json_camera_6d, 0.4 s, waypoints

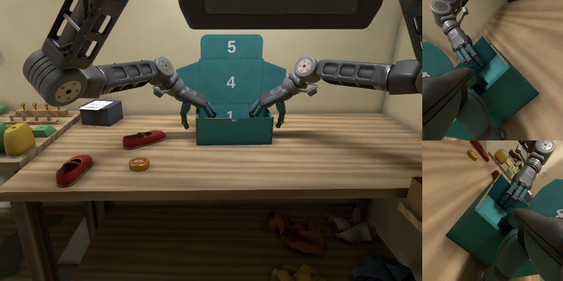R 190 -57 1084, -6 83 55, -100 -6 -3, 63, tips 15 8 124, 21 85 125, 3 86 125, -12 86 121. L -44 -54 1080, 7 83 55, -100 7 3, 62, tips 15 -8 124, 21 -85 125, 4 -85 125, -12 -86 122. Base. Camera 397, 0 -93 -37
{"right": {"position": [0.190, -0.057, 1.084], "rotation": [-0.007, 0.555, -0.832, -0.998, -0.056, -0.028], "gripper": 0.063, "thumb": [0.015, 0.008, 0.124], "index": [0.021, 0.085, 0.125], "middle": [0.003, 0.086, 0.125], "ring": [-0.012, 0.086, 0.121]}, "left": {"position": [-0.044, -0.054, 1.080], "rotation": [0.015, 0.555, -0.832, -0.997, 0.070, 0.029], "gripper": 0.062, "thumb": [0.015, -0.008, 0.124], "index": [0.021, -0.085, 0.125], "middle": [0.004, -0.085, 0.125], "ring": [-0.012, -0.086, 0.122]}, "base": [0.000, 0.000, 0.000]}

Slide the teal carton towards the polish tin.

{"right": {"position": [0.190, -0.151, 1.047], "rotation": [-0.008, 0.555, -0.832, -0.998, -0.057, -0.029], "gripper": 0.063, "thumb": [0.015, 0.008, 0.124], "index": [0.021, 0.085, 0.126], "middle": [0.004, 0.086, 0.125], "ring": [-0.013, 0.086, 0.122]}, "left": {"position": [-0.044, -0.148, 1.042], "rotation": [0.015, 0.556, -0.831, -0.997, 0.071, 0.029], "gripper": 0.061, "thumb": [0.015, -0.007, 0.124], "index": [0.021, -0.086, 0.125], "middle": [0.004, -0.085, 0.125], "ring": [-0.012, -0.085, 0.121]}, "base": [0.000, 0.000, 0.000]}
